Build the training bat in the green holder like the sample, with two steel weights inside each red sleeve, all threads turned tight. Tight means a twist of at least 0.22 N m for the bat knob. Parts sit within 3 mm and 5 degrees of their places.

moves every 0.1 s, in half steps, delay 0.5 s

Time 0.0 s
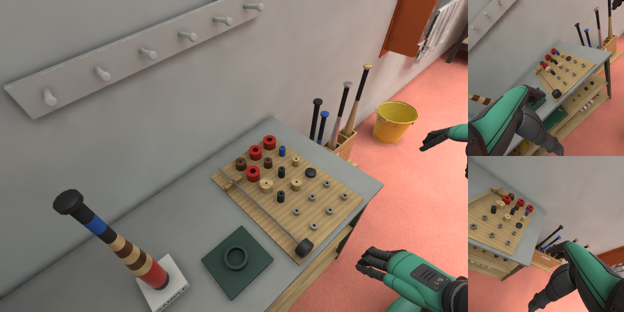C548 R625641358501600500451500587096t515488623i521606624m504606625r487607622l472604602e710609378 L562638282500600500550500413096t515512623i521394624m504394625r487393622l472396602e609634199

hold
B500502500
B502507501
B503515503
L496502499 B505524505
B507532506
B509539507
B509545509
B510551510
B511557511
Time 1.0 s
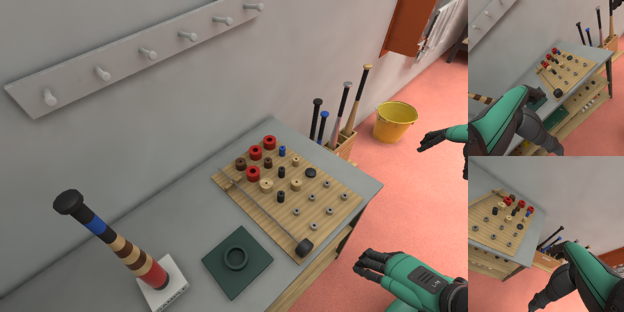C548 R620641356500600500450500587096t515488623i521606624m504606625r487607622l472604602e704610377 L558638280500600500551500414096t515512623i521394624m504394625r487393622l472396602e604634197

B513562511
B513565512
B514568513
B514570514
B515571513
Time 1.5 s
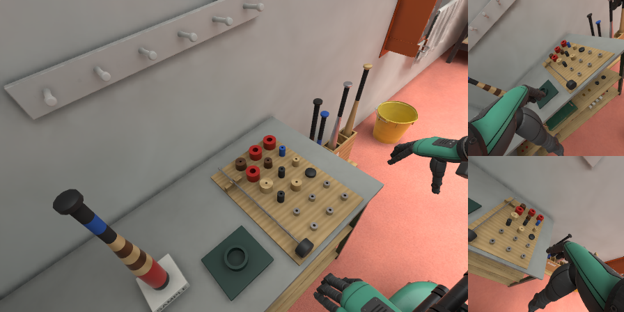C548 R594641346500600500447500585096t515488623i521606624m504606625r487607622l472604602e678610369 L535638267500600500553500415096t515512623i521394624m504394625r487393622l472396602e583634186

B514570513
B514570513
B514568513
B513566513
B512562512
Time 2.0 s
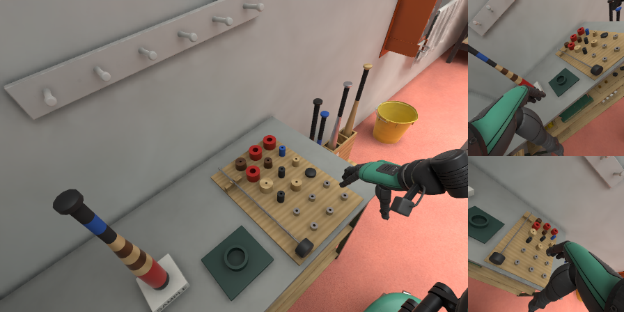C548 R556641329501600500443500582096t515488623i521606624m504606625r487607622l472604602e639610357 L501638249500600500557500418096t515512623i521394624m504394625r487393622l472396602e554634170

B512557511
B511552510
B510546509
B508539507
B507532506
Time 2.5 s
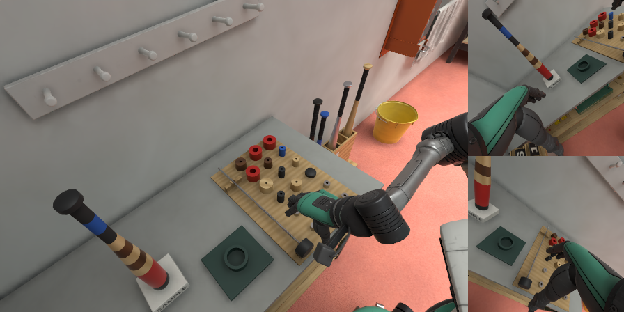C548 R520641312501600500440500580096t515488623i521606624m504606625r487607622l472604602e603610343 L469638228501600500561500421096t515512623i521394624m504394625r487393622l472396602e526634152

B505525505
B504517503
R504498501 B502509502
hold
hold
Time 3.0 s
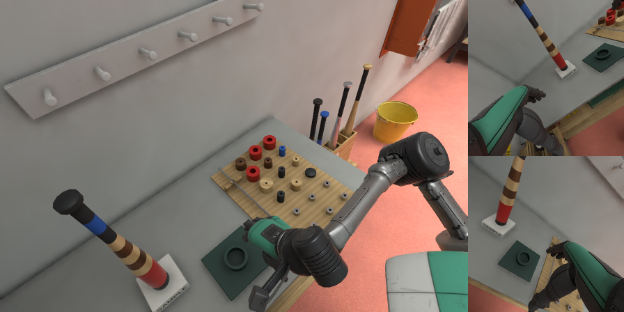C548 R497641299501600500437500578096t515488623i521606624m504606625r487607622l472604602e579609333 L448638214501600500563500422096t515512623i521394624m504394625r487393622l472396602e507634140

hold
hold
hold
hold
Ri499500500m500491500r500498500
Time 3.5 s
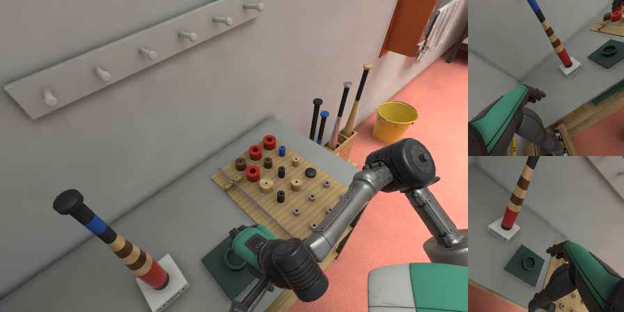C548 R493641297501600500437500578096t515488623i521606624m504606625r487607622l472604602e574609331 L444638212500600500564500423096t515512623i521394624m504394625r487393622l472396602e504634138

Ri497500500m500470494r500475500l501490505
Ri495500500m501448474r501445484l504460505
Ri495500500m502451454r502442458l507438483
Rm502472459r502465448l506450456
Rm501492477r501489468l503479457
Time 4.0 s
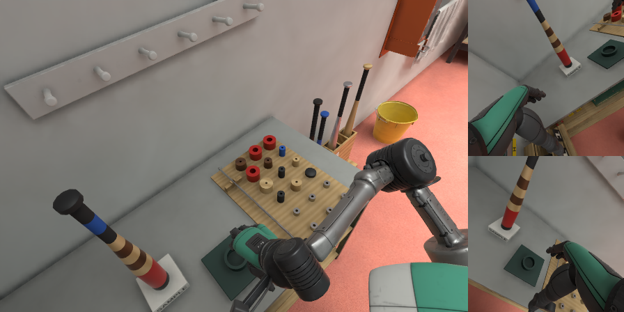C548 R493641296501600500437500578096t515488623i521606624m504604625r487606622l472604602e574609331 L444638211500600500564500423096t515512623i521394624m504394625r487393622l472396602e504634138

Rl500499478
Rm500500498r501500498l500501494
Rr501500498
Rr500500498l501500498
Rr500500497l500500497
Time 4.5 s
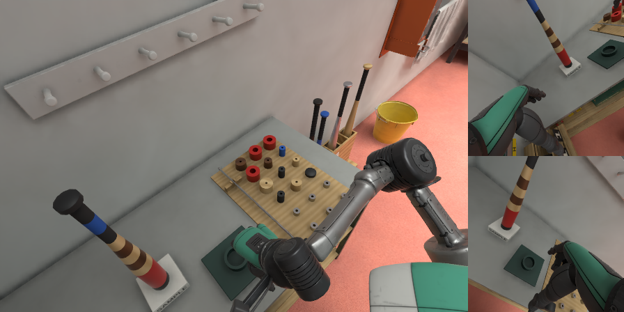C548 R493641296501600500437500578072t515488623i515605624m506544577r490540571l479537568e574609331 L444638212500600500564500423096t515512623i521394624m504394625r487393622l472396602e504634138

R501502506500502500500t500504501i500490502 L501496508502500500500
R501508518500510502500t500510501i500484501e512488498 L504490526510502498500
R500516535501520504500t500511501i500485496e520482499 L508484549518504499500
R500522551501530506500t500511500i500488490 L512476573526508500500
R500528563501536506500t500510495i501489484 L515470589532510499500
R499532569501538506500t500512487i501490487 L514468597536510496500
R497530569501538508500t500512483i501492493 L514468599536508496500
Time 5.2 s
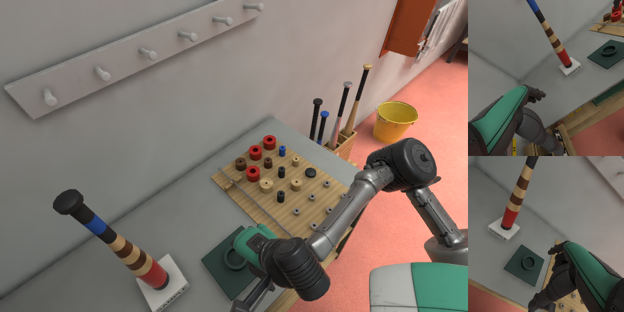C548 R493641297501600500438500578066t515490624i515599625m506544575r490540567l479539560e575609331 L444637213501600501564500423096t515512623i521394624m504394625r487393622l472396602e503634138

R499530567501538508500t500509487i500497498 L516468599536508498500
R499530565501538508500t499502499i500498500e503506506 L518468598536510498500
R499532565501538508500t500505501i501492498m500500498r500501498l500501499e504494497 L516468597536510498500
R499530567501540508500t501503498i500498500m500500499r500500499l500501500e501494496 L514470597536510498500
R499530567501540506500t501501497e496504501 L514470599536508498500
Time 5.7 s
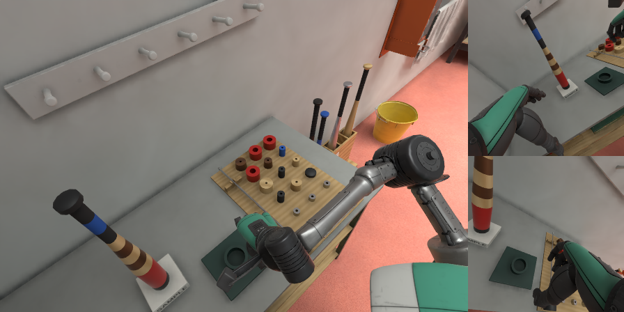C548 R493648312495600501462497593034t516511616i516576608m506544575r490540567l479539560e577610333 L447631234503597526558519421096t515512623i521394624m504394625r487393622l472396602e492636141

R499530567501538506500t500500498m500500501 L514470599538508498500
R499530567501538508500t500502499 L514468599538508498500
R499532565501538508500i500501500 L514470599536510496500
R497530565501538508500 L515470601536510498500
R497532565501538506500 L515472601536508498500
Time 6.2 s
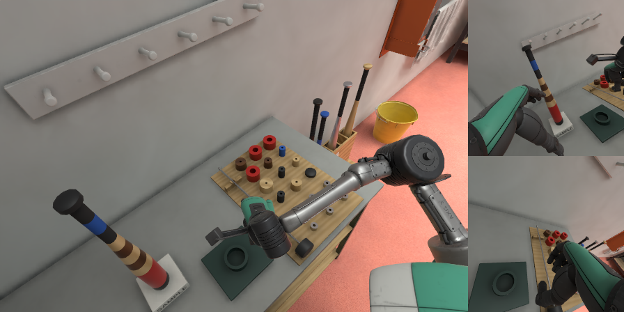C548 R492656329489599505496495600023t516519608i517570607m506544573r490540566l478539559e578610334 L452622260508584554552542426096t515512623i521394624m504394625r487393622l472396602e479637148

R499530567501538508500 L514472599536508498500
R499530567501538508500 L513474589534508496500
R499530567501540508500 L509480567526506498500
R499532565501540506500 L505486544516502499500
R499532565501538506500 L501492520510500500500
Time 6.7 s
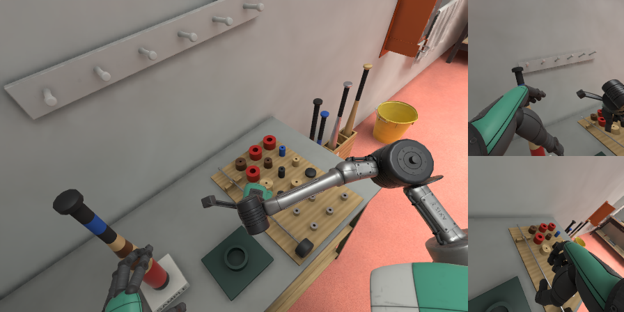C548 R492664346486598509530495595022t516521606i517573607m506544574r490540566l478540560e574615335 L456614287515563576548562438096t515512623i521394624m504394625r487393622l472396602e461642164

R498540561501536508500 L501496508
R497560555501532508500
R499574543501526506500
R500568524
R502546510502506502500
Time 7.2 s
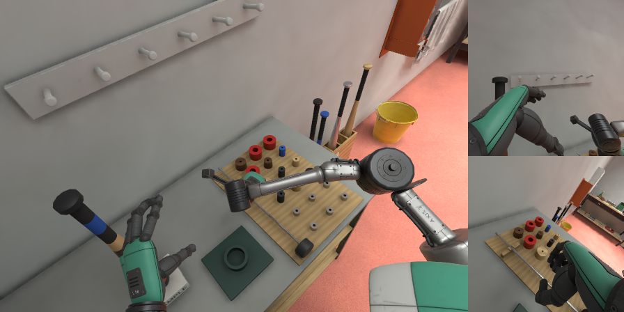C548 R492672364484598515561498579022t516521606i517573607m506544574r490540566l478540560e568623335 L458608305521545587546574451096t515512623i521394624m504394625r487393622l472396602e452651181

R500524502
R500510498
hold
hold
hold
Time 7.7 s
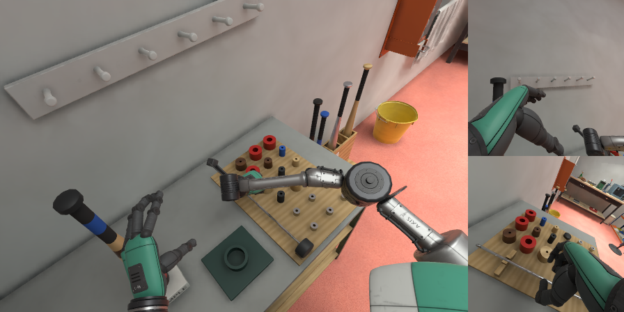C548 R491687375483597519577500564022t516521606i517573607m506544574r490540566l478540560e563632335 L458608306521544587546574452096t515512623i521394624m504394625r487393622l472396602e452652181

hold
L502498500
hold
hold
hold
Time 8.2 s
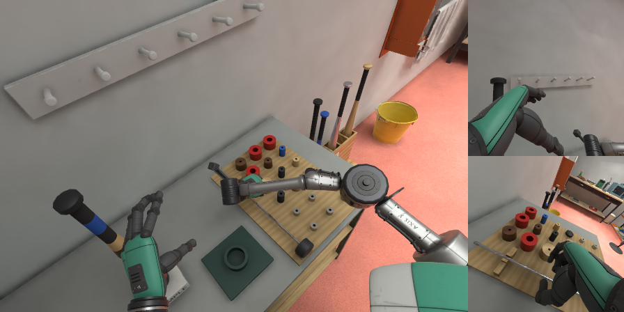C548 R491689375483597520577500564022t516521606i517573607m506544574r490540566l478540560e563633335 L458608306520544587546574452096t515512623i521394624m504394625r487393622l472396602e452652181

hold
hold
R502498500
L502498500
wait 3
R504518499500502500500t501504500i501496500
R506536501t501505500i501495500
R506546501500502500500
R504540501i500495500
R504536499t500501500i500495500
R504530499t500502500i500495500
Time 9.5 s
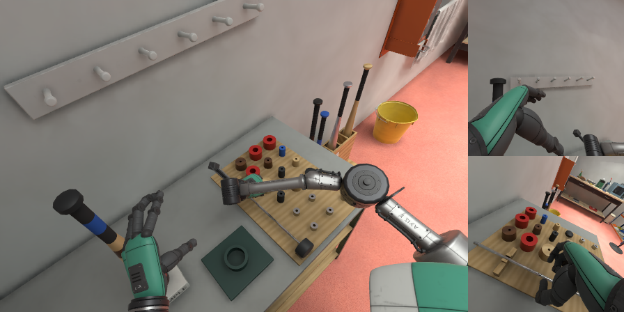C548 R491689375483596520577500564022t516521606i517572607m506544574r490540566l478540560e563633335 L458608306520544587546574452096t515512623i521394624m504394625r487393622l472396602e452652181

R502524500t500503500i500495500
R500518500t500504500i500495500
R500508500i501495500
Rt501503500i501495500
Rt501503500i501495500
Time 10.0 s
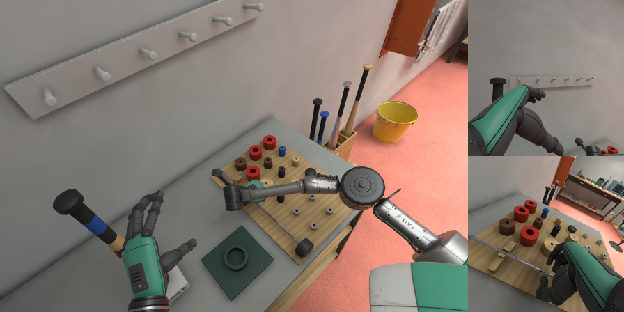C548 R492699375484596520578500563012t517527606i518564608m506544574r490540566l478540560e563638336 L458608306520544587546574452096t515512623i521394624m504394625r487393622l472396602e452652181

Rt500504500i500501500
Rt500504500
Rt500504500
Rt500503500
Rt500503500
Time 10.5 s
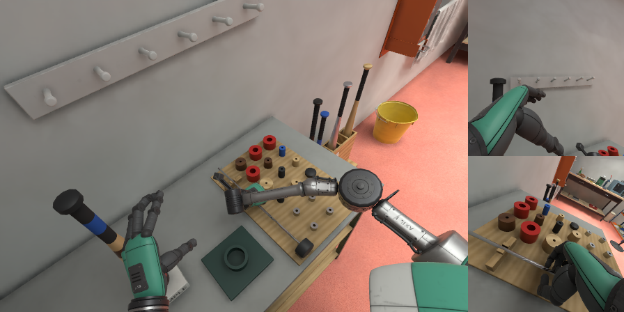C548 R493703376484596521578500563004t518532606i519558608m506544574r490540566l478540560e563639336 L458608306521544587546574452096t515512623i521394624m504394625r487393622l472396602e452652181

Ri500499500
Rt500502500
Rt500498500
Rt500502498i500496498m500500499l501500499
R502496500t501506496i501493496m500500497r500500497l501500497
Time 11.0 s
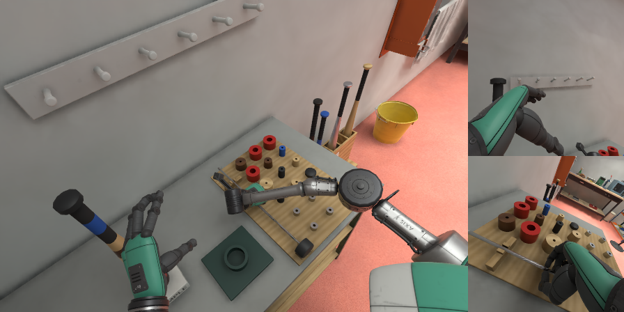C548 R493703375484596520578500563000t518537606i519559608m506544574r490540566l478540560e563639336 L458608306520544587546574452096t515512623i521394624m504394625r487393622l472396602e452652181

R502474498502500502500t501508495i502491495
R503446495505500503500m500500497r500500497l500500497
R503414495507500507500t501508496m500500497r500500497l500500498
R505394495510500509500m500500497r500500497l500500498
R504382497512500508500i500492496m500500497r500500497l501501498
R501382496512500510500m500500497r500500497l501501498
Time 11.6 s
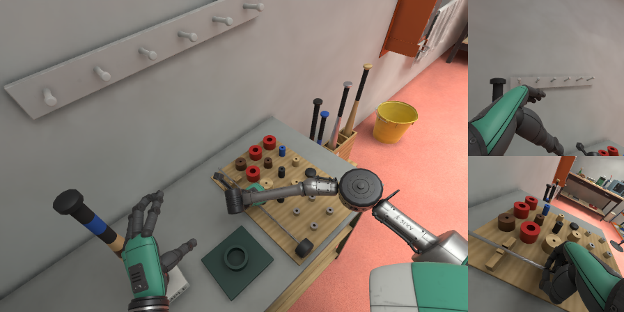C548 R493701375483596521578500563000t518539605i519557607m506544572r490540563l479540557e563638336 L458608306521544587546574452096t515512623i521394624m504394625r487393622l472396602e452652181

R507384491514500510500
R517386481514500510500m500500497r499501498l500500498e535438492
R532396462514500510500e544422485
R548410445514500510500e555412477
R559430427512500510500i502491495m500501498r500502499l500501499e562414471
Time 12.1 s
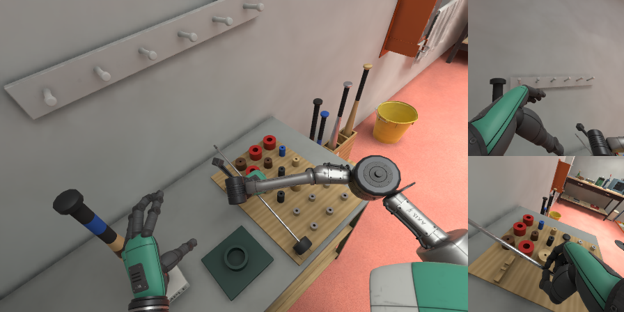C548 R493675375476593529578500563000t518539606i518557608m506544567r491540559l479541554e569626337 L458608306521544587546574452096t515512623i521394624m504394625r487393622l472396602e452652181

R567446418510502509500e566426473
R573460413509502507500e563446479
R575472413509500507500e560462486
R574484411509500507500r500501499e555472489
R573492413509500507500e547478488
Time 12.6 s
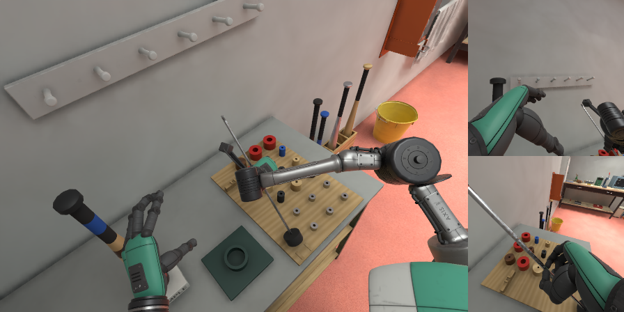C548 R501651364467586540578500563000t518539606i518557608m506544564r490541557l479541552e581606332 L458608306521544587546574452096t515512623i521394624m504394625r487393622l472396602e451652182

R561500427507500505500e535484488
R544506448505500503500
R524502472
R509498490
R498490498498500500500
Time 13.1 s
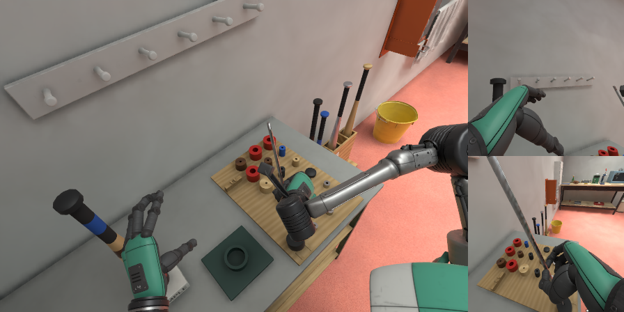C548 R519642342461578548578500563000t519539605i519557608m506545563r490543556l478542551e597596328 L459608306521544587546574452096t515512623i521394624m504394625r487393622l472396602e452652181

R492480499498496500500
R489474496500492502500
R487472492500490502500
R480470491501486504500
R474470490501482504500
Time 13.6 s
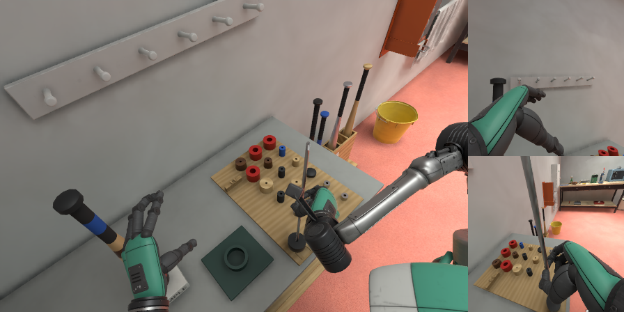C548 R525641335459576550578500563000t518539605i519557608m506545563r490543556l478542551e600594327 L458608306521544587546574452096t515512623i521394624m504394625r487393622l472396602e451652181

R470470489503480506500e501504506
R467472487503476506500e501506506
R461474486503472506500e503504506
R457476485503468508500e505502503
R453482484501466508500
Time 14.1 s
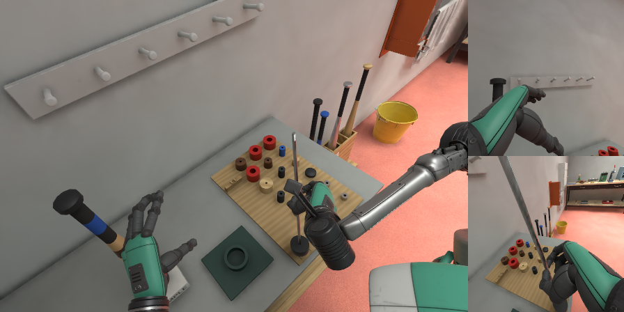C548 R520635333453575546571502571000t518539605i519557608m506545563r490543556l478542551e601593326 L458608306521544587546574452096t515512623i521394624m504394625r487393622l472396602e451652182

R450490482501464508500
R446496483502462510500
R446498481504460510500e493532530
R446502481504460510500e491536534
R448504482504462510500
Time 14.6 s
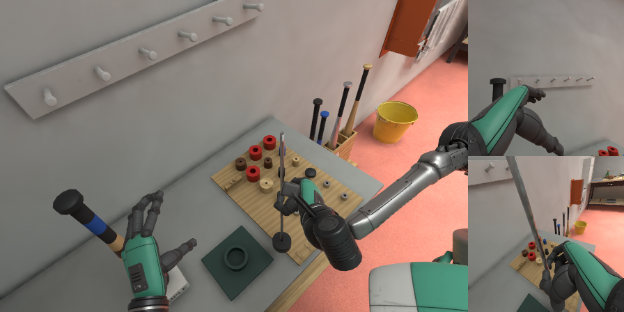C548 R509629329439571534551503586000t518539605i519557608m506545563r490543556l478542551e601594327 L458608306520544587546574452096t515512623i521394624m504394625r487393622l472396602e452652181

R451504484502464510500
R455506483501466508500
R459506485501470508500
R463506486501474508500
R468504489501478506500
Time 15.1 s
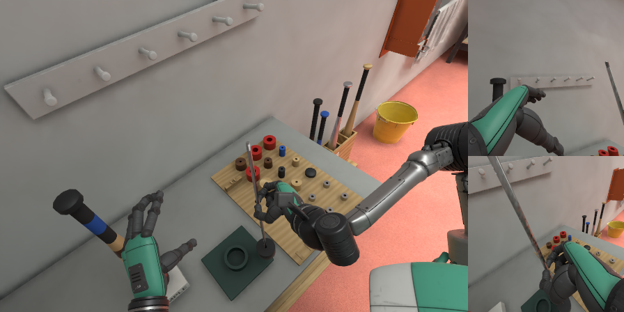C548 R495628324425565513519503598000t517539605i519557608m506545563r490543556l478542551e600601333 L458608306520544587546574452096t515512623i521394624m504394625r487393622l472396602e452651181

R474504492503480504500
R479504493503484504500
R483506495501488504500
R489504496500492502500
R493502497500494502500
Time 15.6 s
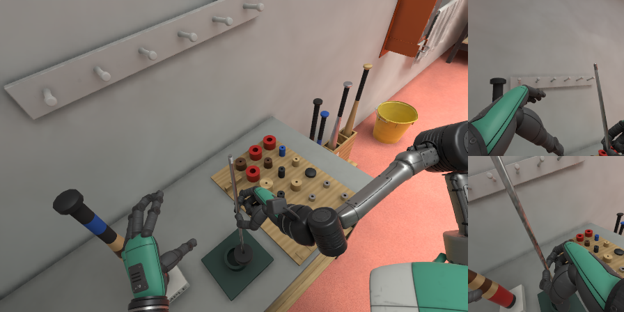C548 R484630320421561494494502600000t517539605i519557608m506545563r490543556l478542551e598606337 L458608306520544587546574452096t515512623i521394624m504394625r487393622l472396602e452651181

hold
R500500498
hold
hold
R502502498
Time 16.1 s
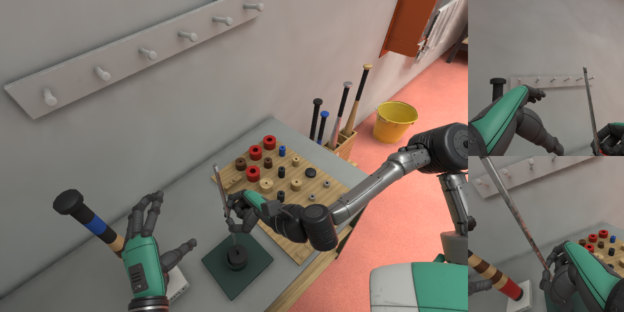C548 R480631319420559487484500599000t517539605i519557608m506545563r490543556l478542551e598608339 L458608306520544587546574452096t515512623i521394624m504394625r487393622l472396602e452651181

R501508496
R499512496
R499512496
R501510496
R502508498
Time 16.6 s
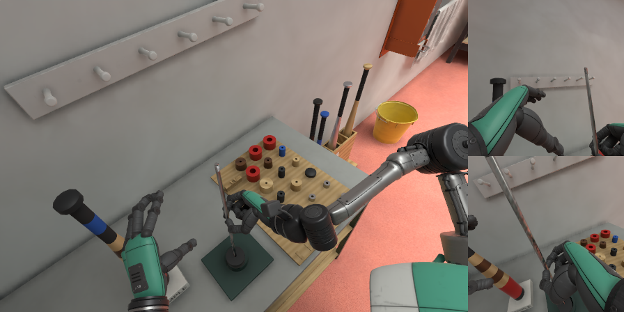C548 R479632318420559486483500599000t517539605i519557608m506545563r490543556l478542551e597608339 L458608306521544587546574452096t515512623i521394624m504394625r487393622l472396602e452651181

R502508500t502507497i501491494
hold
hold
hold
R485504517495500497500e493500497
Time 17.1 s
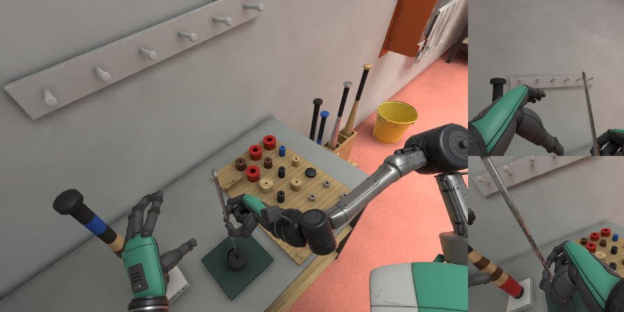C548 R479635318420559486483500599000t518539605i519557608m506545563r490543556l478542551e597609339 L458608306521544587546574452096t515512623i521394624m504394625r487393622l472396602e452651181

R469502536493500493500e488504500
R454506554490500491500e474512502
R446510566488500490500e466516504
R444516568486500490500e462518502
R449518561488500490500
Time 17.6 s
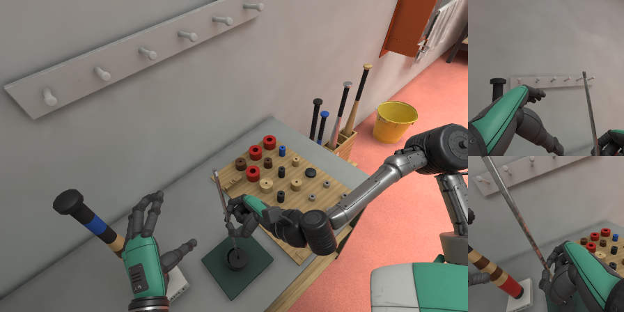C548 R479635319420559486483500599000t518539605i519556607m506545563r490543556l478542551e597609339 L459608306520544587546574452096t515512623i521394624m504394625r487393622l472396602e452652181

R464512542
R478504526
R490496512
R496490503503500504500
R502492498505500505500
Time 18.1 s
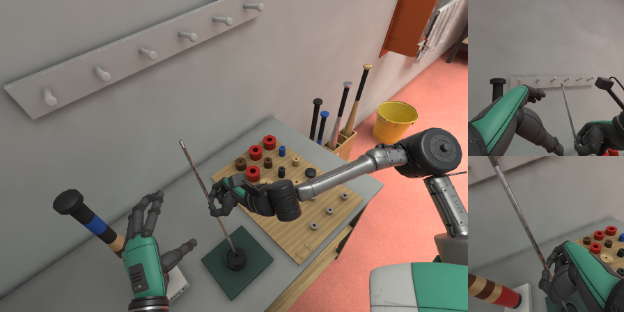C548 R466638334426564480484512598000t519539605i519556607m506545563r490543556l478542551e589613340 L458608306520544587546574452096t515512623i521394624m504394625r487393622l472396602e452652181

R505494495505500505500
R514496486507500507500
R524494474512500510500
R536496460516500513500
R542494450519500515500
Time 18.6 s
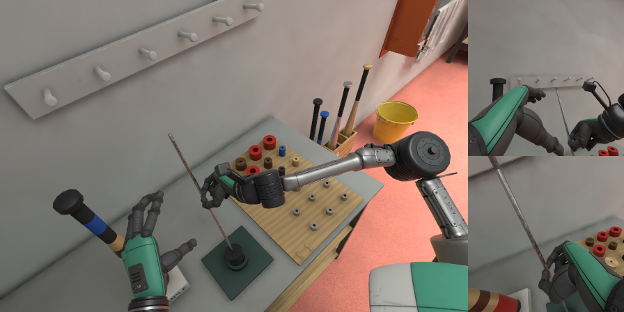C548 R463638337425564480483511598000t519539606i519556608m506545563r490543556l478542551e587614340 L458608306520544587546574452096t515512623i521394624m504394625r487393622l472396602e452652181

R544498450514500514500
R541500453510500509500e522488496
R531502464502500502500e513488496
R522504474497500496500e508492497
R512502486e502496498
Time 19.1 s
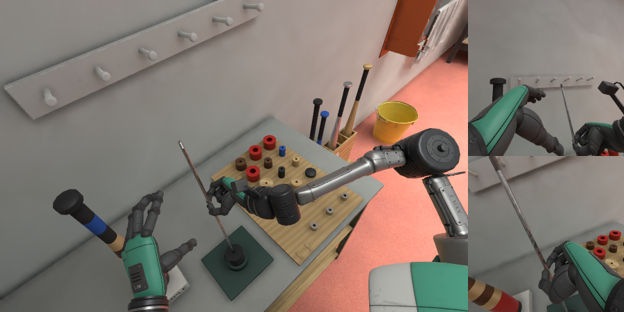C548 R470637330420558487483498599000t519539606i519556608m506545563r490543556l478542551e592613340 L458608306521544587546574452096t515512623i521394624m504394625r487393622l472396602e452652181

hold
hold
hold
R502506500498500498500
R502512500495500497500
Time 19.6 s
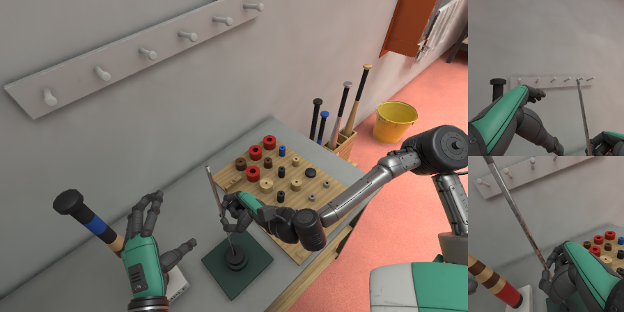C548 R476638322418557489483495599000t518539606i519556608m506545563r490543556l478542551e596611340 L458608306521544587546574452096t515512623i521394624m504394625r487393622l472396602e452652181

R500516502495500495500
R500514502495500495500
hold
hold
hold
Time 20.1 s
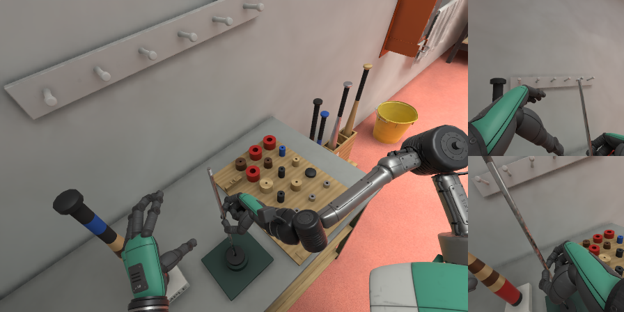C548 R477639322419557488483497599000t518539606i519556608m506545563r490543556l478542551e596611340 L458608306520544587546574452096t515512623i521394624m504394625r487393622l472396602e452652181

hold
Rt500504498i501495497
R500502500t499500500i500499500
Rt500499500i500501500
R504500499t500499500i500502500
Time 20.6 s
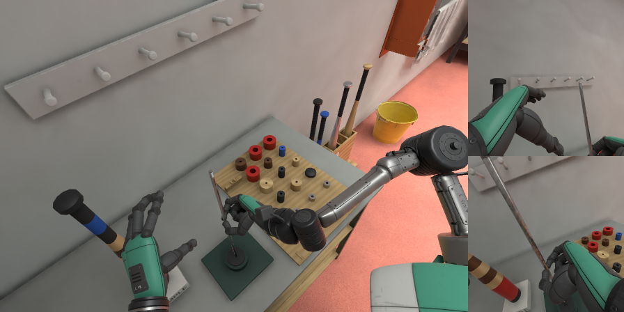C548 R477641322420559487483500599000t518539606i519556607m506545563r490543556l478542551e595612340 L458608306520544587546574452096t515512623i521394624m504394625r487393622l472396602e452652181

R521494503t501498500i500502500
R546486509t500497500i499503500
R576484518500496498500t500491501i499508500m500499504r500500503l500499501
R594492527501492496500t498486501i498513500m500499506r500499503l501498505e607522511
R591520537505484493500t498486501i498513500m500500506r500498507l500499504e613538508
R578552544508476488500t498491500m500500506r500499504l500499503
R563574548508470485500m500500505r500500504l500500502
R555582550508468485500m500500504r500500502
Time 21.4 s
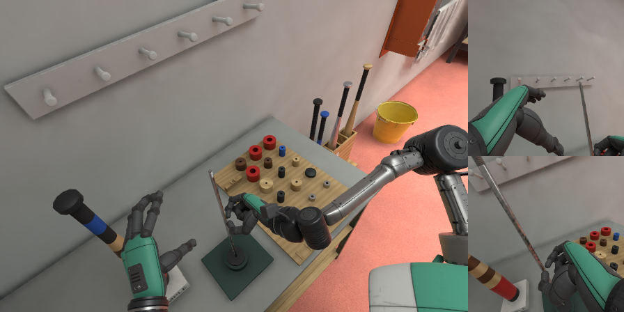C548 R483639323420559486483500599003t519535606i518560608m506545563r490543556l478542551e605613342 L458608306521544587546574452096t515512623i521394624m504394625r487393622l472396602e452652181

R553584548508468485500t500499500m500500502r500500502l500500502
R553584548510468484500r500500502
R553582548510470484500l500500502
R553582548510470484500r500499501
R553582548510468484500r500499501
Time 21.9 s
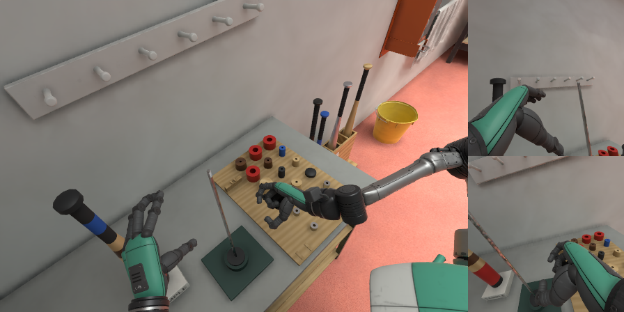C548 R503650333430567476465498594025t516519607i516575608m506544572r490541563l478540556e631627343 L458608306521544587546574452096t515512623i521394624m504394625r487393622l472396602e452652181

R553584550510468484500l501499501
R553582552508472487500
R553576550506478489500
R547560541505486493500
R537540530
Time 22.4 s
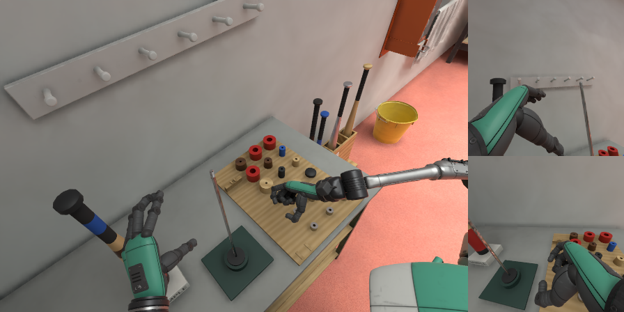C548 R518672345448577464441497581026t516519607i516575608m506544574r490540566l478540559e644640339 L458608306521544587546574452096t515512623i521394624m504394625r487393622l472396602e452652181

R523522518502498498500
R510510509
R503504504
hold
hold
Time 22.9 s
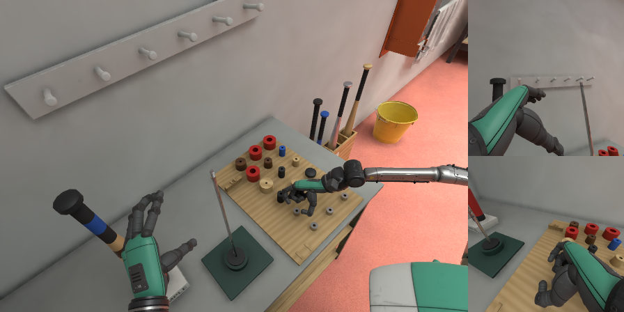C548 R531691357462583459427500568026t516519607i516575608m506544574r491540566l479539560e650645336 L458608306520544587546574452096t515512623i521394624m504394625r487393622l472396602e452652181

hold
hold
hold
hold
R499522504t501505500i501495500
R496546511e488496510
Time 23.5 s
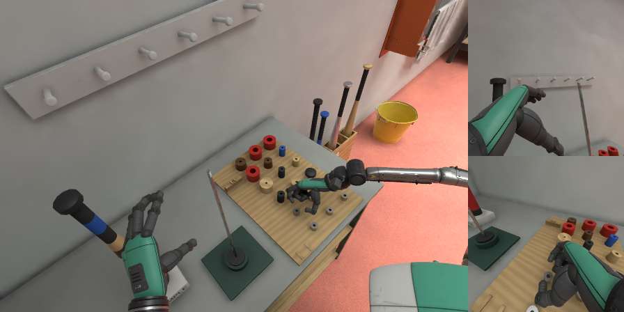C548 R534694359463584460426500568026t516519607i516575608m506544574r491540566l479539560e650646336 L458608306521544587546574452096t515512623i521394624m504394625r487393622l472396602e452652181

R494558511i500495500
R495548509i501495500
R499540504i501495500
R500528502t500502500i501495500
R500516500t500504499i500495500
Rt500504499i500495500
Rt500504500i499500500
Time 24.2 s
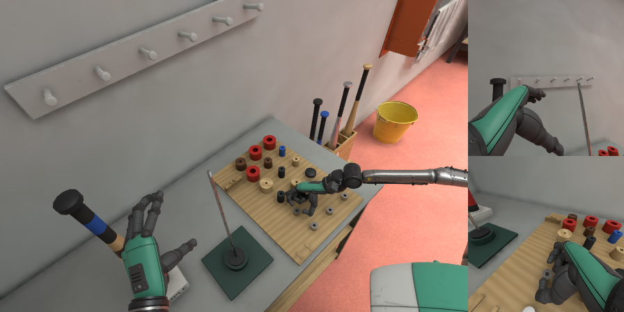C548 R533702361463584459426500568018t517523607i517569608m506544574r491540566l479539560e647646338 L458608306520544587546574452096t515512623i521394624m504394625r487393622l472396602e452652181

Rt500499500i500499499
Rt500502499i501496498m500500499r500500499l500500499
Rt500506497i501492496m500500497r500500497l500500497
Rt501509497i502491496l501500497
Rm500500497r500500497
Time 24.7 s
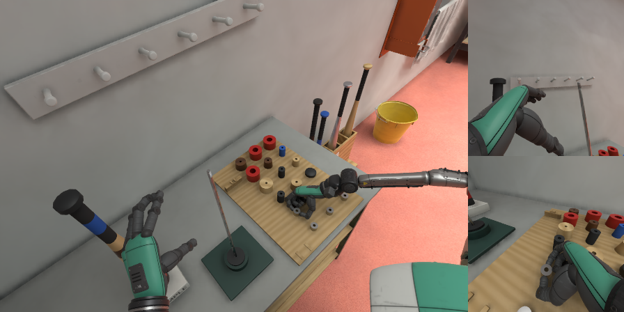C548 R533708361463584460426500568011t517527606i518563608m506544574r491540566l479539560e646646338 L458608306520544587546574452096t515512623i521394624m504394625r487393622l472396602e452652181

Rt500509496i502490496m500500497r500500497l501501497
Rm500500497
R500494500m500500497r499500497l500500498
R500476500m500500497r499500497l500500498
R500450500
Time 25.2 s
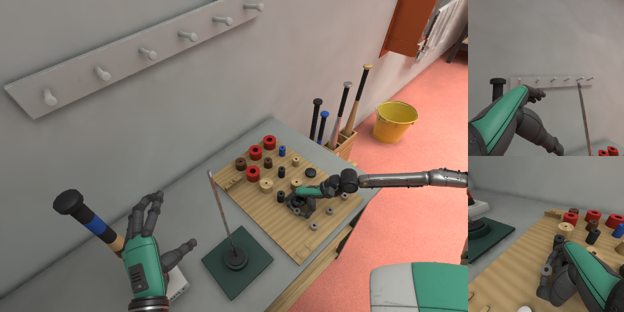C548 R533708361463584460426500568009t518528607i518562608m506544571r491540563l479539557e646646338 L458608306520544587546574452096t515512623i521394624m504394625r487393622l472396602e452652181

R495420497m500500497r500501498l500501498
R489398496
R478388491
R470390489502502500500m500501499r500501499l500501499e484468511
R461394484500504500500e472460513
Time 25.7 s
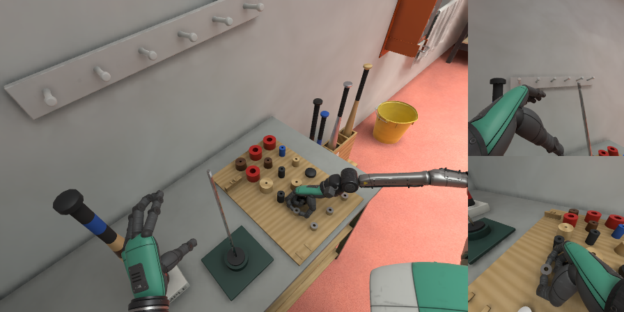C548 R533705361463584460426500568009t518529607i518563608m506544566r490540559l479540553e647646338 L458608306521544587546574452096t515512623i521394624m504394625r487393622l472396602e452652181

R457396483500504500500e464456514
R454398481500504500500r500501499e460454515
R452398482500504498500
R452394482500504500500
R452396482500504500500r499501499
